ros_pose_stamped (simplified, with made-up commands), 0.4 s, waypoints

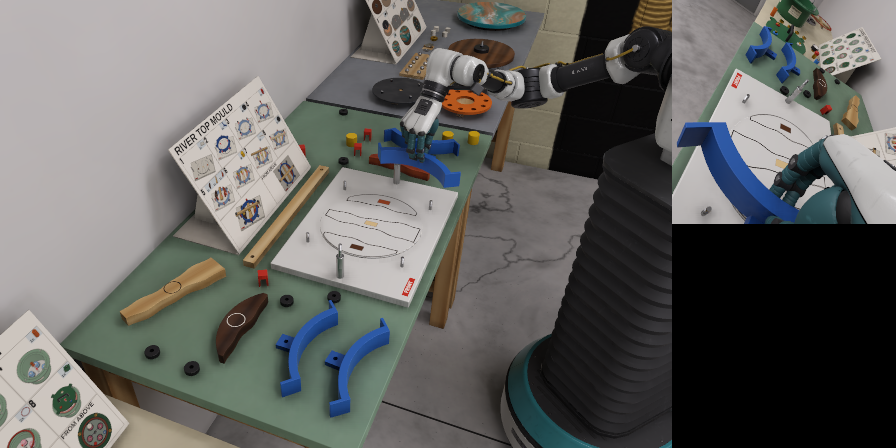R 482 -393 169, 0 1 -100, 90 43 0, 11, tips 15 33 124, 24 59 125, 6 59 125, -10 42 56, -22 42 51. Base. Camera 1264 675 970, -36 -70 -61, -89 46 -1
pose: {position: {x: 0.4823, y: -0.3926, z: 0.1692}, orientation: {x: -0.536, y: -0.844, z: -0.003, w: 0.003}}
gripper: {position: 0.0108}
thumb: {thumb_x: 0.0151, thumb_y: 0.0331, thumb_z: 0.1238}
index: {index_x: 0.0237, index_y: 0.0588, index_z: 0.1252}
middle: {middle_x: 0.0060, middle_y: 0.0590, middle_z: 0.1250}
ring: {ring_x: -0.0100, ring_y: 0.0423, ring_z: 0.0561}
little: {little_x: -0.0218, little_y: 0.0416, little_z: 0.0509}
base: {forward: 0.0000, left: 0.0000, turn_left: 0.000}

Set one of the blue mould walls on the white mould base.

pose: {position: {x: 0.4853, y: -0.3779, z: 0.1698}, orientation: {x: -0.593, y: -0.805, z: -0.003, w: -0.002}}
gripper: {position: 0.0000}
thumb: {thumb_x: 0.0173, thumb_y: 0.0543, thumb_z: 0.1154}
index: {index_x: 0.0218, index_y: 0.0480, index_z: 0.1214}
middle: {middle_x: 0.0054, middle_y: 0.0492, middle_z: 0.1204}
ring: {ring_x: -0.0105, ring_y: 0.0418, ring_z: 0.0568}
little: {little_x: -0.0214, little_y: 0.0416, little_z: 0.0508}
